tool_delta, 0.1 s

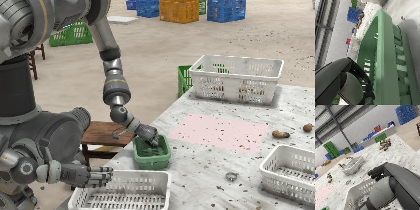R -195 584 958, 49 35 80, 85 2 -53, 81, tips 13 -10 103, 18 89 104, 3 90 105, -11 90 102, -24 88 86. L -32 758 1384, 44 86 27, -74 18 65, 0, tips 14 -31 90, 16 -42 92, 6 -37 53, -9 -35 47, -18 -35 43. Camera 791, -1 38 92, 100 3 0

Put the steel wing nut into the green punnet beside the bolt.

R500500500 L508502512500500500500t501494498i501505497m500500500r500500500l500500500
